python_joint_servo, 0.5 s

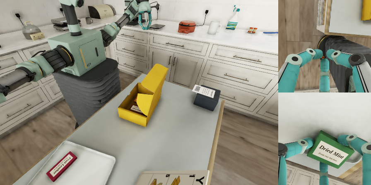R joints 119 78 -125 61 -124 115 -141, 359 -694 39, -13 -2 -99, -11 -99 4, 54, tips 0 -32 145, 33 16 146, -32 16 146. L joints 149 65 -101 108 -102 135 -59, 343 327 333, 18 -18 -97, 47 -85 25, 10, tips 0 13 146, 11 -7 146, -11 -7 146. Torso joints 227. Base. Camera 726 -570 555, -34 69 -64, 90 44 -1
right.servo_j([2.073, 1.365, -2.178, 1.065, -2.159, 2.006, -2.453])
right.gripper.move(0.054)
right.move_thumb(0.000, -0.032, 0.145)
right.move_index(0.033, 0.016, 0.146)
right.move_middle(-0.032, 0.016, 0.146)
left.servo_j([2.593, 1.141, -1.761, 1.889, -1.788, 2.356, -1.037])
left.gripper.move(0.010)
left.move_thumb(0.000, 0.013, 0.146)
left.move_index(0.011, -0.007, 0.146)
left.move_middle(-0.011, -0.007, 0.146)
torso.move(0.227)
base.move(0.000, 0.000, 0.000)

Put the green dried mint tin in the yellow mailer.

right.servo_j([2.166, 1.355, -2.197, 1.067, -2.236, 2.118, -2.502])
right.gripper.move(0.039)
right.move_thumb(0.000, -0.026, 0.144)
right.move_index(0.018, 0.011, 0.142)
right.move_middle(-0.019, 0.011, 0.142)
left.move_thumb(0.000, 0.012, 0.146)
left.move_middle(-0.011, -0.006, 0.146)
